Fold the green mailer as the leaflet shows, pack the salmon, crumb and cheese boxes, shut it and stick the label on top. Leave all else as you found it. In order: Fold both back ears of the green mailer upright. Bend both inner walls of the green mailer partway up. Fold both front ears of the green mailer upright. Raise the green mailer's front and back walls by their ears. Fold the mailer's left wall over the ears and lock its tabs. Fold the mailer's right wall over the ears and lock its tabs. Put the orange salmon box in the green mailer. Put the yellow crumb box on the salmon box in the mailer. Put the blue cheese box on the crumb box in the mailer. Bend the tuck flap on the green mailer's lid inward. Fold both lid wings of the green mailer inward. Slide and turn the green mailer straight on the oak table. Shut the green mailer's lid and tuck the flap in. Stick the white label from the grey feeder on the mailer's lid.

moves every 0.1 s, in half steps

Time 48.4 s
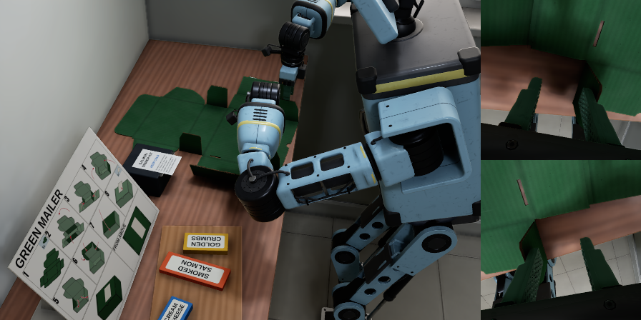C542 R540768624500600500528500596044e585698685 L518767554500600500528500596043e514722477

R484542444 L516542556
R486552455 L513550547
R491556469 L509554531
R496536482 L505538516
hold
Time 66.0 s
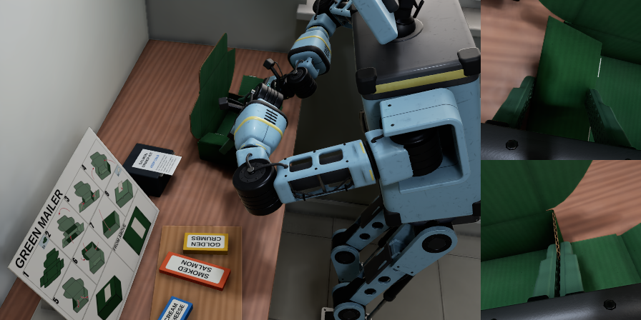C542 R503769624418551527530498595002e574716677 L493764566454586522533494594058e513718478

L501498498500500497500
L501494498496498495500
L501492498496498495500
L503494502498500496500
L505500506497500498500
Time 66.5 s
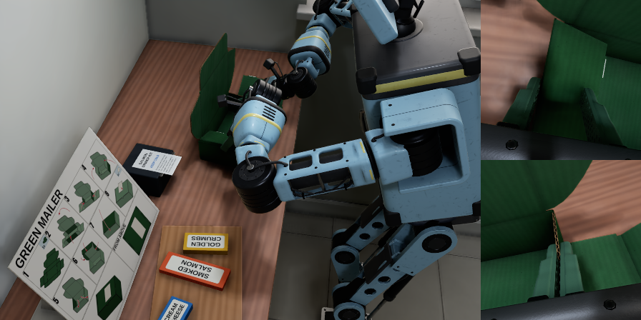C542 R503769624418551527530498595002e574716677 L493762566456588520532495595046e512717478

L505508511494500501500
L503516507492500501500
L500520503490500503500
L498524499e503500510
L500526497497500500500
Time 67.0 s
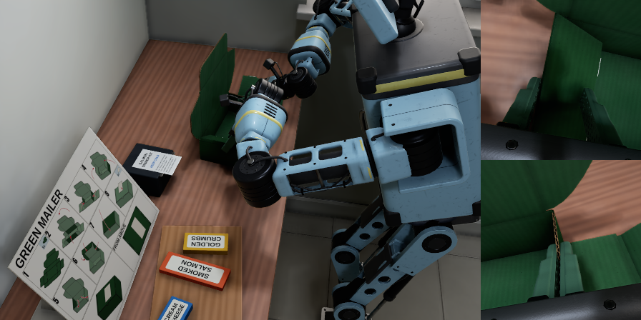C542 R503769624418551527530498595002e574715677 L494766567455588514532501595046e512717483

L497526493
L497528490
L495522486
L495516486
L497508490
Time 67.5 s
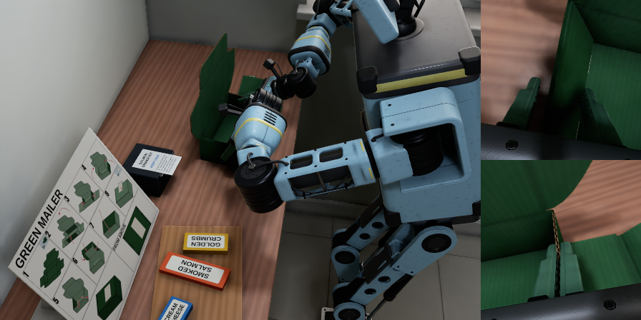C542 R503769624418551527530498595002e574715677 L493772565455588514532501595046e513719480

L498504496
hold
hold
hold
L498510496500500500462
